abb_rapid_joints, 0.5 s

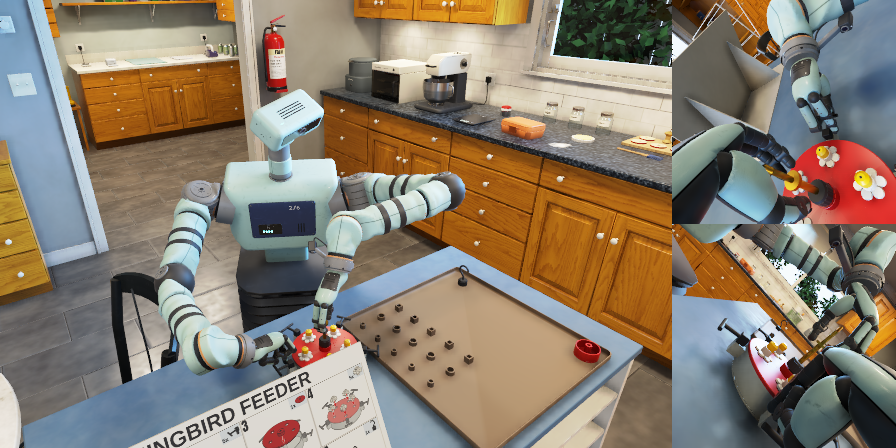R joints 84 24 -40 44 -98 112 60, 579 3 41, -19 37 -91, -41 81 42, 0, tips 18 37 68, 15 38 104, 5 37 63. L joints 113 65 -86 114 95 -69 77, 545 92 112, -2 -1 -100, -92 40 1, 29, tips 13 -18 104, 20 -60 105, 5 -60 105. Torso joints 155. Base. Camera 1341 47 752, -89 8 -45, 9 100 -1
T_ROB_R: MoveAbsJ [84.4,24.0,-40.4,44.2,-98.0,111.6,60.3], vmax, fine, tool0;
T_ROB_R: g_MoveTo 0.0;
T_ROB_R: Set_thumb [17.5,37.0,67.6];
T_ROB_R: Set_index [14.8,38.5,104.0];
T_ROB_R: Set_middle [4.9,36.6,62.9];
T_ROB_L: MoveAbsJ [113.3,65.5,-85.7,113.8,95.1,-69.2,76.9], vmax, fine, tool0;
T_ROB_L: g_MoveTo 29.3;
T_ROB_L: Set_thumb [12.7,-18.3,104.1];
T_ROB_L: Set_index [19.9,-60.3,105.2];
T_ROB_L: Set_middle [5.3,-60.1,105.1];
Set_torso [155.0];
Set_base [0.0,0.0,0.0];

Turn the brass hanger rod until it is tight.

T_ROB_R: MoveAbsJ [84.3,23.9,-40.4,44.0,-98.0,111.6,60.2], vmax, fine, tool0;
T_ROB_R: Set_thumb [18.2,37.2,67.2];
T_ROB_R: Set_index [14.5,40.0,104.5];
T_ROB_R: Set_middle [4.9,36.6,62.8];
T_ROB_L: MoveAbsJ [132.6,46.7,-105.7,105.1,115.7,-100.5,151.8], vmax, fine, tool0;
T_ROB_L: Set_thumb [12.6,-18.0,104.3];
T_ROB_L: Set_index [20.0,-60.7,105.3];
T_ROB_L: Set_middle [5.3,-60.2,105.0];
Set_torso [156.0];
Set_base [0.1,0.0,0.0];
